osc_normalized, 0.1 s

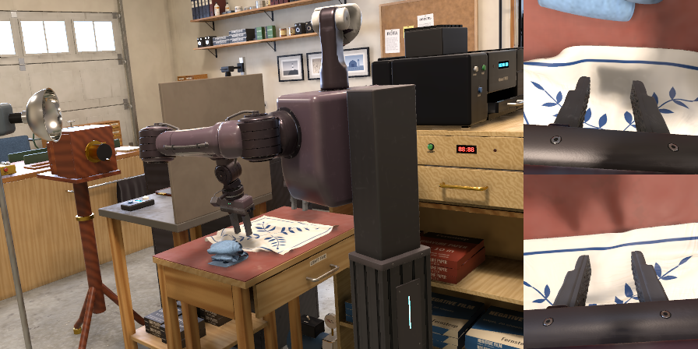R 565 -230 862, -3 8 -100, -96 -27 0, 40. L 470 69 861, 5 -19 -98, 96 27 0, 40. Base. Camera -1012 896 1372, 83 -52 -19, -54 -84 -8

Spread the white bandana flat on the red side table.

[0.000, 0.000, 0.000, 0.000, 0.000, 0.000, 0.27, -0.119, -0.100, -0.020, -0.053, -0.014, 0.000, 0.43, 0.000, 0.000, 0.000]
